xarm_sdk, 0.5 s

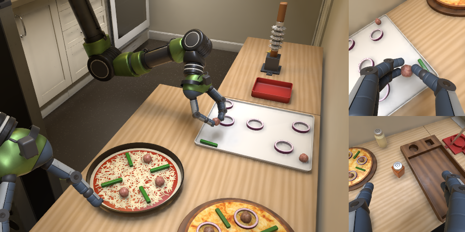R 472 -453 1027, 58 -35 -74, -42 -90 10, 126, tips 0 -75 146, 12 74 147, -12 74 147. L 609 106 876, 63 -29 -72, -62 -74 -25, 15, tips 0 17 145, 12 -13 145, -12 -17 147. Base. Camera 741 -688 1439, -26 78 -57, 95 32 0
right.set_servo_cartesian([471.9, -452.9, 1026.7, 172.4, -41.8, -19.7])
right.set_gripper_position(850)
right.move_thumb(0.0, -74.9, 145.6)
right.move_index(11.5, 73.7, 146.7)
right.move_middle(-11.5, 73.6, 146.7)
left.set_servo_cartesian([609.5, 106.4, 875.7, -160.9, -40.3, -52.8])
left.set_gripper_position(101)
left.move_thumb(0.0, 17.1, 145.0)
left.move_index(11.5, -13.3, 145.1)
left.move_middle(-11.5, -16.6, 146.8)
base.move(0.0, 0.0, 0.0)

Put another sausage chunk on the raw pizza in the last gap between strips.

right.set_servo_cartesian([472.0, -452.8, 1026.7, 172.4, -41.8, -19.7])
left.set_servo_cartesian([518.6, 8.4, 873.6, -161.0, -40.5, -53.5])
left.set_gripper_position(6)
left.move_thumb(0.0, 14.4, 144.5)
left.move_index(11.5, -14.3, 146.1)
left.move_middle(-11.5, -12.3, 145.1)
base.move(0.0, 0.1, 0.0)
